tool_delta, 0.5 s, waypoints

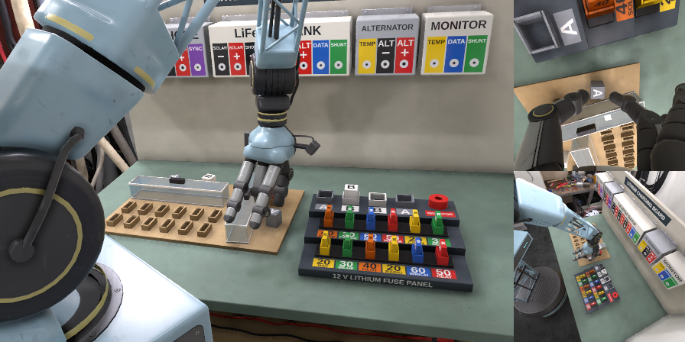R 4 462 853, -5 100 -8, -50 -9 -86, 35, tips 0 -30 176, 30 125 157, 0 28 178, -30 123 159. Camera 527, -3 41 91, 100 6 0

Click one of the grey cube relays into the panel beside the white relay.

R500497517500500501493t500505500i500500500m500495500r500502498
